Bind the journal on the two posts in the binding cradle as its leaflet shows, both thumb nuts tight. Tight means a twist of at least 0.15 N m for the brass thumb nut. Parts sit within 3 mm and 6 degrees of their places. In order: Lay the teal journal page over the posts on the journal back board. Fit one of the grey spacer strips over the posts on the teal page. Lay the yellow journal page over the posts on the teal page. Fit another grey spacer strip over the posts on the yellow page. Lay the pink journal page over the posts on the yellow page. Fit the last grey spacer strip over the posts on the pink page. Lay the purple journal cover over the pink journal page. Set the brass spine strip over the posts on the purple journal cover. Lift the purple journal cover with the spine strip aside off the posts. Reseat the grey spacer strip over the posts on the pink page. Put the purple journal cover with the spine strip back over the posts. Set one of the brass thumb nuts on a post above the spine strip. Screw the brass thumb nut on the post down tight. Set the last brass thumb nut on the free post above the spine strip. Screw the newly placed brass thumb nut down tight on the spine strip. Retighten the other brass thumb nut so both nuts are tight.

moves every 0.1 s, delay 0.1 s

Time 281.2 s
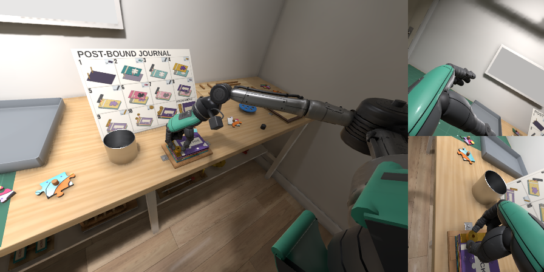C540 R491594342500600500400500498007t515532624i515563625m506544563r490542556l478541551e591537311 L381540220517514598589541479096t515512623i521394624m504394625r487393622l472396602e454602154 E463529

R500499500
hold
R500500500
hold
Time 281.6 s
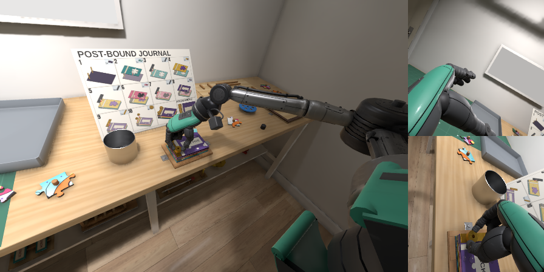C540 R491594342500600500400500498007t515532624i515563625m506544563r490542556l478541551e591537311 L380540220517514598589541479096t515512623i521394624m504394625r487393622l472396602e454602154 E463529

hold
hold
hold
R501498500
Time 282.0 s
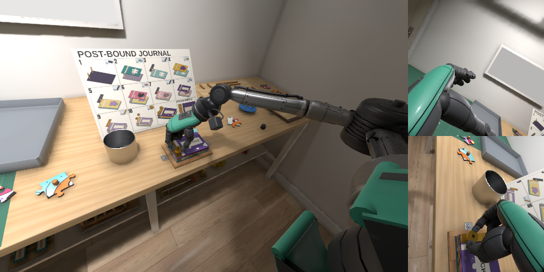C540 R491594342500600500400500498007t515532624i515563625m506544563r490542556l478541551e591537311 L381540220517514598589541479096t515512623i521394624m504394625r487393622l472396602e454602154 E463529

R501497500
hold
R499499500
R499502500
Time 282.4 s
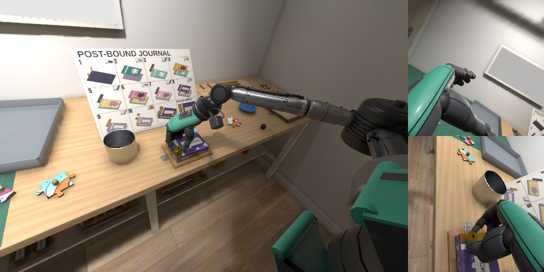C540 R491594342500600500400500498007t515532624i515563625m506544563r490542556l478541551e592537310 L381540220517514598589541479096t515512623i521394624m504394625r487393622l472396602e454602154 E463529

R500504500
R500505500
R500499500
hold
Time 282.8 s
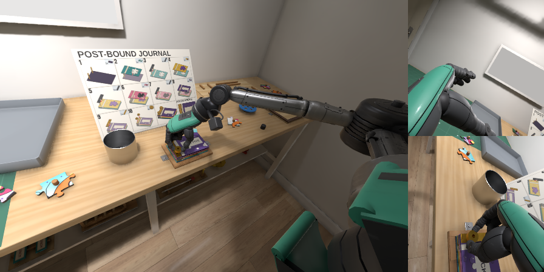C540 R491595342500600500400500498007t515532624i515563625m506544563r490542556l478541551e591537311 L381540220517514598589541479096t515512623i521394624m504394625r487393622l472396602e454602154 E463529

hold
Rt500511497m500501499r500501499
hold
hold
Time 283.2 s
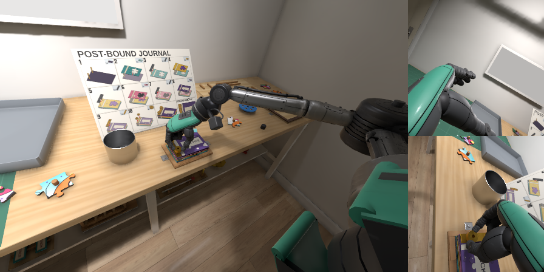C540 R491594342500600500400500498007t515532624i515563625m506545563r490542556l478541551e591537311 L381540220517514598589541479096t515512623i521394624m504394625r487393622l472396602e454602154 E463529

hold
R500499500
R500498500
R501497501
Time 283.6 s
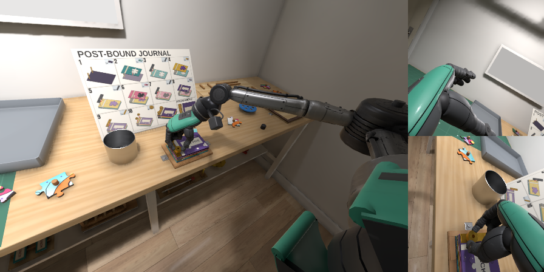C540 R491594342500600500400500498008t515532624i515563625m506545562r490543556l478541551e591537311 L381540220517514598589541479096t515512623i521394624m504394625r487393622l472396602e454602154 E463529

R502498502
R501501502
R500504500
R500506500
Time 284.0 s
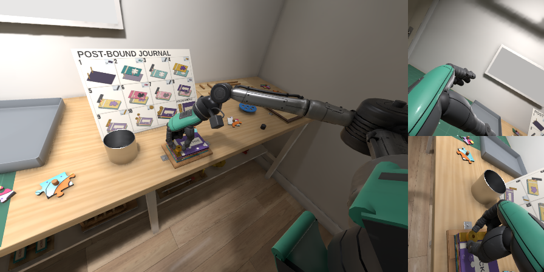C540 R491594342500600500400500498008t515532624i515563625m506545562r490543556l478541551e592537311 L381540220517514598589541479096t515512623i521394624m504394625r487393622l472396602e454602154 E463529

R500506500
R500499500
hold
hold
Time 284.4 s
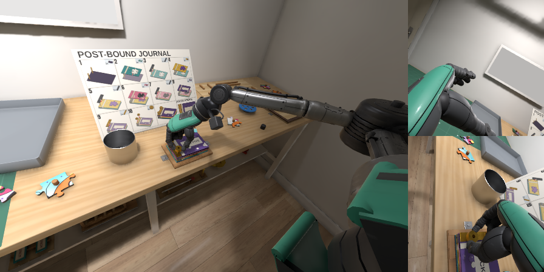C540 R491594343500600500400500498008t515532624i515563625m506545562r490543556l478541551e591537311 L380540220517514598589541479096t515512623i521394624m504394625r487393622l472396602e454602154 E463529

hold
hold
hold
R500499500
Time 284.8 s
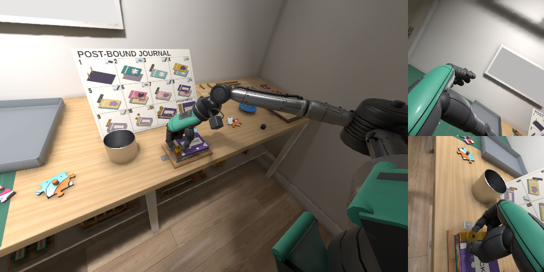C540 R491594342500600500400500498008t515532624i515563625m506545562r490543556l478541551e591537311 L381540220517514598589541479096t515512623i521394624m504394625r487393622l472396602e454602154 E463529

R500497500
R500497499
R499498499
R499501499
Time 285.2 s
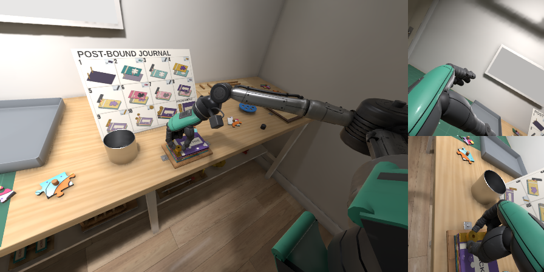C540 R491594342500600500400500498008t515532624i515563625m506545562r490543556l478541551e591537311 L381540220517514598589541479096t515512623i521394624m504394625r487393622l472396602e454602154 E463529

R499503500
R500505500
R500505500
R500506499
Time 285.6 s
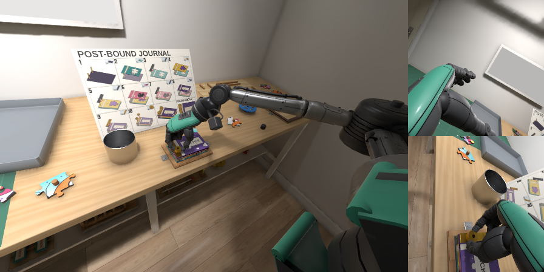C540 R491595342500600500400500498007t515532624i515563625m506545562r490543556l478541551e591537311 L381540220517514598589541479096t515512623i521394624m504394625r487393622l472396602e454602154 E463529

hold
hold
R500500500
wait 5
Rt501508498i501492498m500500501r500500501l500500501
Rt500497500i500504500m500500502r500499502
Rt498495500i501505500m500500503l500499502
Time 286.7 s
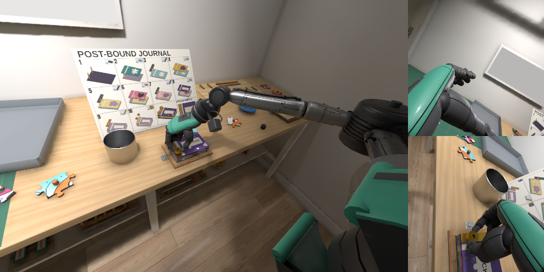C540 R491596342500600500400500498008t515532624i515563625m506545563r490543556l478541551e591538311 L381540220517514598589541479096t515512623i521394624m504394625r487393622l472396602e454602154 E463529

Rt494497500i506503500r500499502l501499502
Rt489501500i511499500m500500502r500500502l501499502
R500499500t487506500i512494500m500499502r500500502
Rt491508500i509493500l500500501
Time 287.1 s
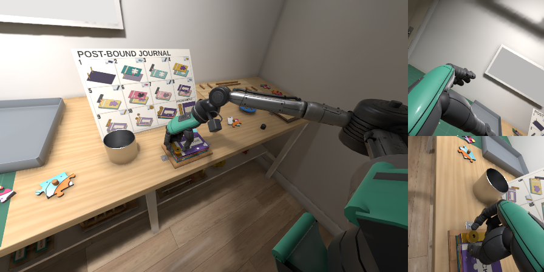C540 R491596342500600500400500498013t509528624i521567625m506545566r490541559l478540553e591538311 L381540220517514598589541479096t515512623i521394624m504394625r487393622l472396602e454602154 E463529

Rt499509500i502492499m500500502r500500501l500500501
Rt507512499i496489497r500500501
Rt511513498i493486496
Rt512508499i495491497r500500501l501500501
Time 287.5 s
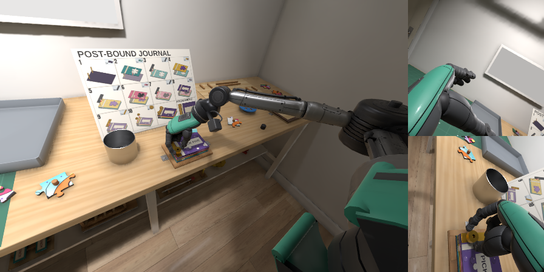C540 R491596342500600500400500498000t502537624i528558624m506545568r490542560l478540555e591538311 L381540220517514598589541479096t515512623i521394624m504394625r487393622l472396602e454602154 E463529

Ri495491497
Rt512508498i495491496m500500501
Rt512509497i495491496
Rt512510496i495490495
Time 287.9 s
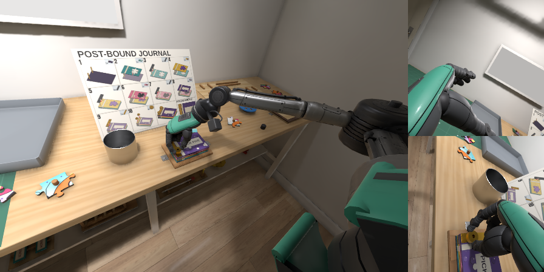C540 R491596342500600500400500498001t505536625i525559625m506545568r490542561l479540555e591538311 L381540220517514598589541479096t515512623i521394624m504394625r487393622l472396602e454602154 E463529

Rt512511495i495489495
Rt512513495i495489495
Ri496488496
hold
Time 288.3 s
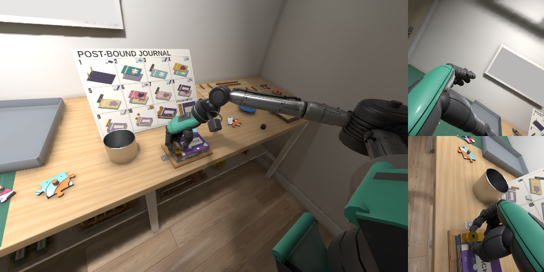C540 R491596342500600500400500498006t511532624i520561625m506545569r490542561l479540555e591538311 L381540220517514598589541479096t515512623i521394624m504394625r487393622l472396602e454602154 E463529

Rt503500499i498502500
Rt502497499i499504500
Rt501496500i499505500r500500501
Rt497498500i502503500
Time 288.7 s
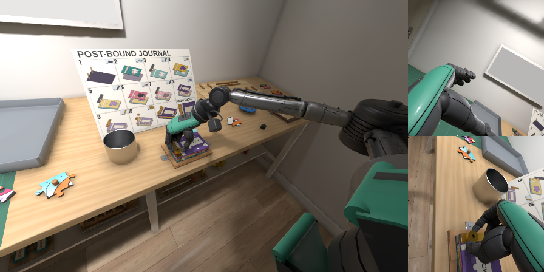C540 R491596342500600500400500498010t515530624i516564625m506545569r490542561l479540555e591538311 L381540220517514598589541479096t515512623i521394624m504394625r487393622l472396602e454602154 E463529

Rt490500500i508500500
Rt486505500i513496500
Rt487507500i512493500
Rt495509500i506492499
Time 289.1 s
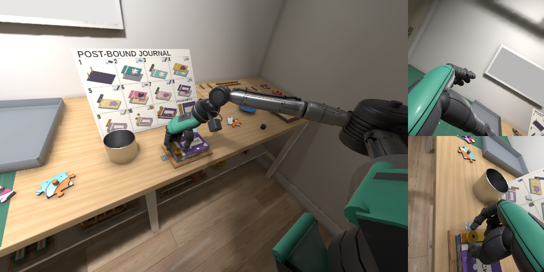C540 R491596342500600500400500498012t506529624i523566625m506545569r490542562l479540556e591538311 L381540220517514598589541479096t515512623i521394624m504394625r487393622l472396602e454602154 E463529

Rt503511499i498490498
Rt510513498i494487496
Rt512509499i494490497
hold
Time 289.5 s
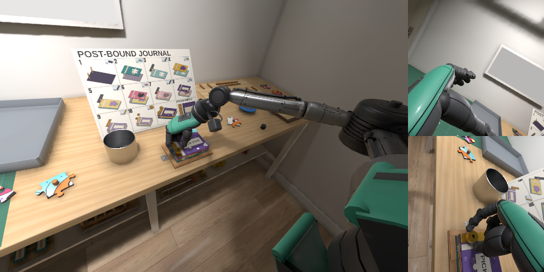C540 R491596342500600500400500498000t502537624i528557624m506545569r490542562l479540556e591538311 L381540220517514598589541479096t515512623i521394624m504394625r487393622l472396602e454602154 E463529

Rt512508499i495491497
Rt512509497i495491496
Rt512510497i494490496
Rt513511496i494490495
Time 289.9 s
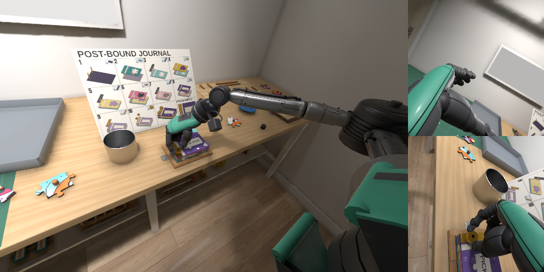C540 R491596342500600500400500498002t505535624i525559625m506545569r490542562l479540556e591538311 L381540220517514598589541479096t515512623i521394624m504394625r487393622l472396602e454602154 E463529

Ri495489495
Rt512514495i496488495
Rt511515495i498487496
Rt505501499i497501500
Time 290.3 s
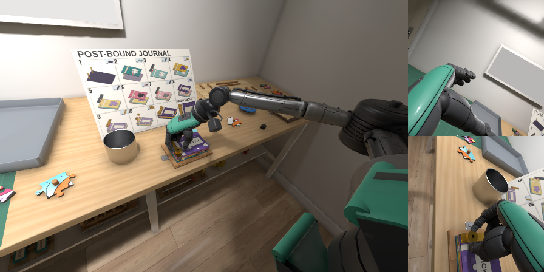C540 R491596342500600500400500498007t511531625i518562625m506545569r490542562l479540556e591538311 L381540220517514598589541479096t515512623i521394624m504394625r487393622l472396602e454602154 E463529

Rt503498499i499503500
Rt502496499i500505500
Rt500497500
Rt493499500i506502500
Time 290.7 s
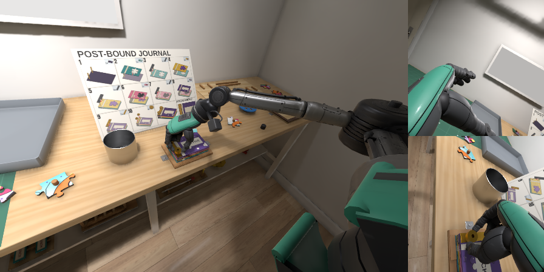C540 R491596342500600500400500498012t515528624i515565625m506545569r490542562l479540556e591538311 L381540220517514598589541479096t515512623i521394624m504394625r487393622l472396602e454602154 E463529

Rt487503500i511497500
Rt485507500i513493500
Rt491508500i509492500
Rt500510500i501491499
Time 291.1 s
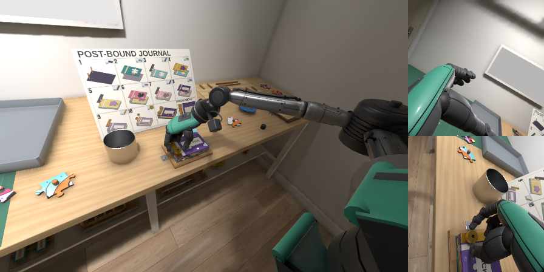C540 R491596342500600500400500498010t503530624i526564625m506545569r490542562l479540556e591538311 L381540220517514598589541479096t515512623i521394624m504394625r487393622l472396602e454602154 E463529

Rt508513499i495488497
Rt511513498i493487496
Rt512508499i495490497
Ri495490496
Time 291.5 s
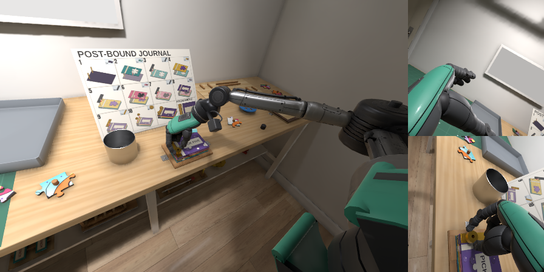C540 R491596342500600500400500498000t502538624i527558625m506545569r490542562l479540556e591538311 L381540220517514598589541479096t515512623i521394624m504394625r487393622l472396602e454602154 E463529

Rt512508498i495490495
R501500499t512509497i494490495
Rt512510496i494489495
Rt513511496i495488495
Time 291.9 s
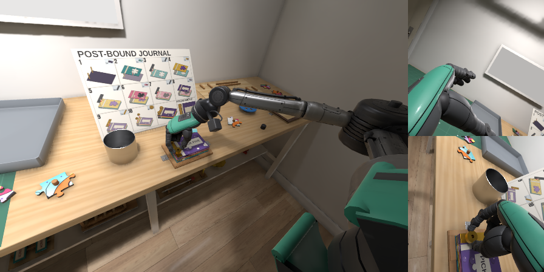C540 R491596342500600500400500498002t505536624i524560625m506545569r490542562l479540556e591538311 L381540220517514598589541479096t515512623i521394624m504394625r487393622l472396602e454602154 E463529

Ri496488495
Rt512513496
Rt510514495i499487496
Rt505498499i499502500
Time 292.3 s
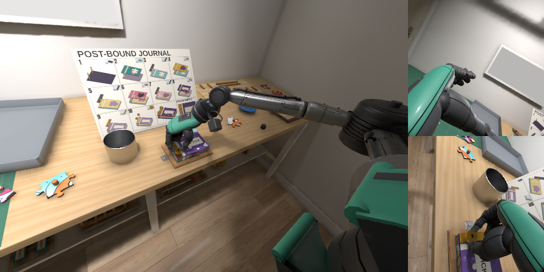C540 R491596342500600500400500498006t511533624i517562625m506545569r490542562l479540556e591538311 L381540220517514598589541479096t515512623i521394624m504394625r487393622l472396602e454602154 E463529

Rt503495499i499506500
Rt502495500
Rt497497500i504503500
R500500500t490501500i510499500
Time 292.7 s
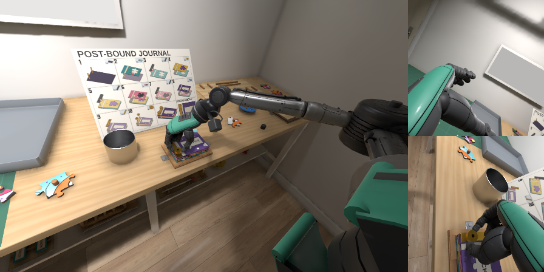C540 R491596342500600500400500498012t515528624i515566625m506545569r490542562l479540556e591538311 L381540220517514598589541479096t515512623i521394624m504394625r487393622l472396602e454602154 E463529

Rt485506500i513495500
Rt487507500i511493500
Rt496509500i504492499
Rt506511499i497489498
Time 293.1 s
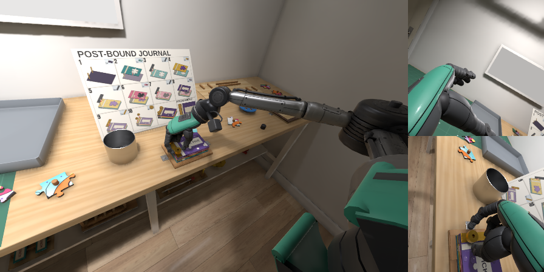C540 R491596342500600500400500498007t501532624i528563625m506545569r490542562l479540556e591538311 L381540220517514598589541479096t515512623i521394624m504394625r487393622l472396602e454602154 E463529

Rt511514498i493486496
Rt512508499i494490497
hold
Rt512508498i495490496
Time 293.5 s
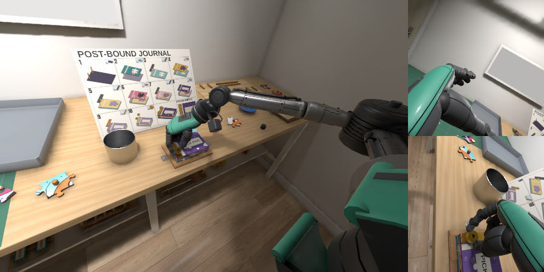C540 R491596342500600500400500498000t503537624i527558625m506545569r490542562l479540556e591538311 L381540220517514598589541479096t515512623i521394624m504394625r487393622l472396602e454602154 E463529

Ri495490496
Rt511510496i494489495
Rt511511496i494489495
Rt511513495i495488495
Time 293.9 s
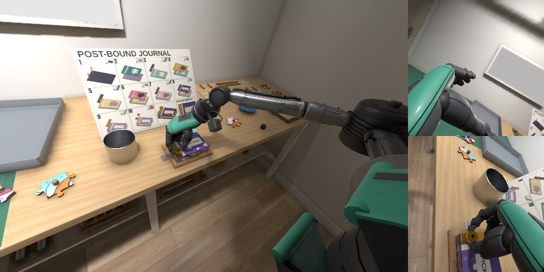C540 R491596342500600500400500498004t507534624i523561625m506545569r490542562l479540556e591538311 L381540220517514598589541479096t515512623i521394624m504394625r487393622l472396602e454602154 E463529

Rt510514495i497487495
hold
Rt503500499i498501500
Rt502497499i499504500
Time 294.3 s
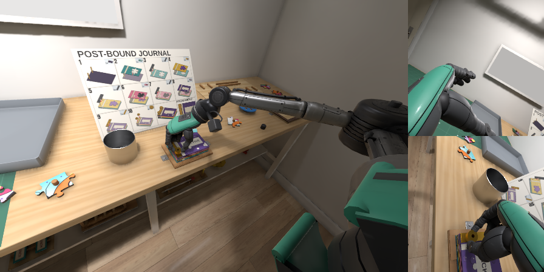C540 R491596342500600500400500498007t514532624i516562625m506545569r490542562l479540556e591538311 L381540220517514598589541479096t515512623i521394624m504394625r487393622l472396602e454602154 E463529

Rt501496500i498505500
Rt498497500i501503500
Rt491499500i507501500
Rt486504500i512496500
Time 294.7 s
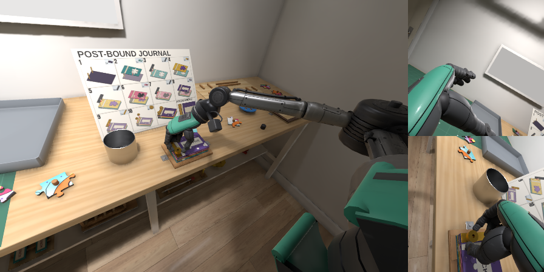C540 R491596342500600500400500498013t515528624i515567625m506545569r490542562l479540556e591538311 L381540220517514598589541479096t515512623i521394624m504394625r487393622l472396602e454602154 E463529

Rt486507500i513493500
Rt493508500i507492500
Rt502510499i500491498
Rt509513498i494488496
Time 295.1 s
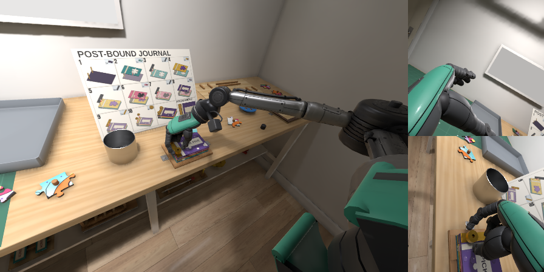C540 R491596342500600500400500498005t500533624i529561625m506545569r490542562l479540556e591538311 L381540220517514598589541479096t515512623i521394624m504394625r487393622l472396602e454602154 E463529

Rt511513498i494487496
Rt511507499i495491497
Rt511507499i495491497
Rt511508498i494491496
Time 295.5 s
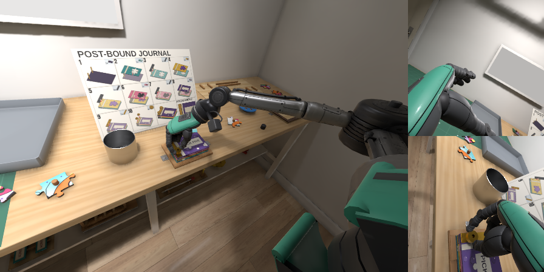C540 R491596342500600500400500498000t503538624i527557625m506545569r490542562l479540556e591538311 L381540220517514598589541479096t515512623i521394624m504394625r487393622l472396602e454602154 E463529

Rt512509497i494490495
Rt512510496i494490495
Rt512512495i495489495
Rt511513495i496488495
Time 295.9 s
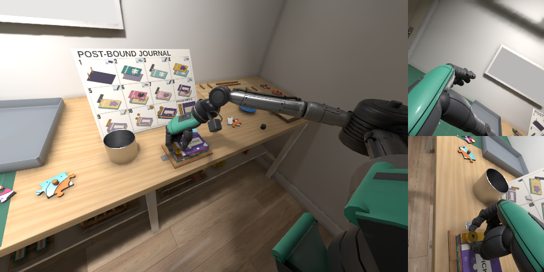C540 R491596342500600500400500498005t508533624i521561625m506545569r490542562l479540556e591538311 L381540220517514598589541479096t515512623i521394624m504394625r487393622l472396602e454602154 E463529

Ri498487496
Rt508515495
Rt502499500i499502500
Rt501496500i499505500
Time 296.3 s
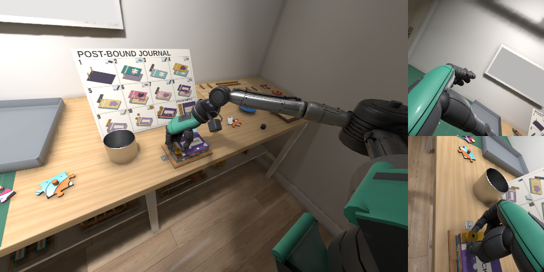C540 R491596342500600500400500498007t515531624i515563625m506545569r490542562l479540556e591538311 L381540220517514598589541479096t515512623i521394624m504394625r487393622l472396602e454602154 E463529

Rt500496500i500505500
Rt495498500i505503500
Rt489502500i511498500
Rt485506500i513494500
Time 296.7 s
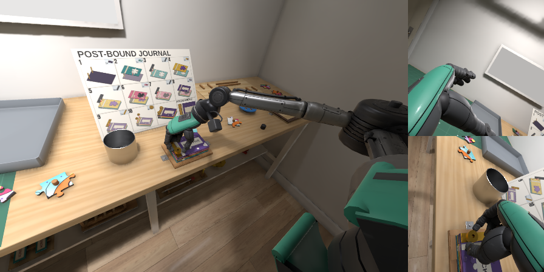C540 R491596342500600500400500498014t514527624i516567625m506545569r490542562l479540556e591538311 L381540220517514598589541479096t515512623i521394624m504394625r487393622l472396602e454602154 E463529

Rt489508500i510492500
Rt497509499i502491499
Rt507512498i496489497
Rt511513498i493487496
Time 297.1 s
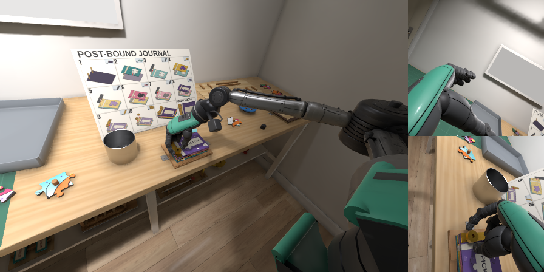C540 R491596342500600500400500498002t500535624i529559625m506545569r490542562l479540556e591538311 L381540220517514598589541479096t515512623i521394624m504394625r487393622l472396602e454602154 E463529

Rt512508499i495490496
Ri495490497
Rt511508498i495490496
Rt512509497i494490495
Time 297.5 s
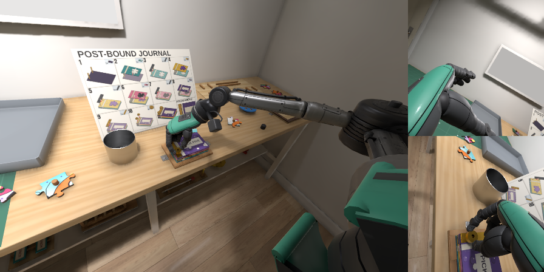C540 R491596342500600500400500498001t504536624i526559625m506545569r490542562l479540556e591538311 L381540220517514598589541479096t515512623i521394624m504394625r487393622l472396602e454602154 E463529

Rt512510496i494490495
Rt513511496i495489495
Rt512513496i495488496
Rt511514495
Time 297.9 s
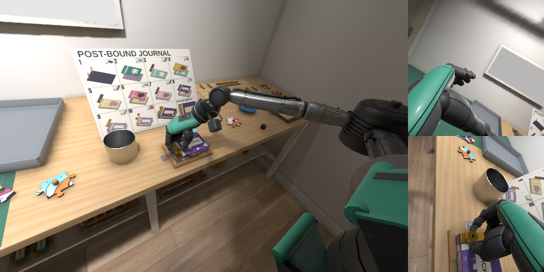C540 R491596342500600500400500498006t509533624i520562625m506545569r490542562l479540556e591538311 L381540220517514598589541479096t515512623i521394624m504394625r487393622l472396602e454602154 E463529

hold
Rt504499500i499501500
Rt503496500i500504500
Rt502495500i500505500
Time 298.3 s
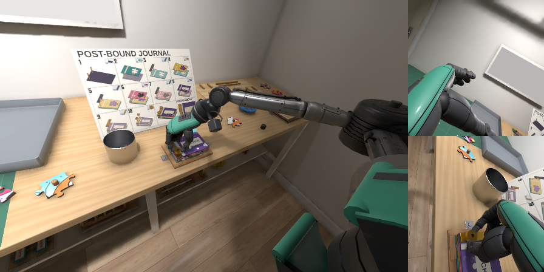C540 R491596342500600500400500498009t514531624i515564625m506545569r490542562l479540556e591538311 L381540220517514598589541479096t515512623i521394624m504394625r487393622l472396602e454602154 E463529

Rt498497499i503503499
Rt490501500i508500500
Rt485505500i512495500
R500500500t487507500i512493500
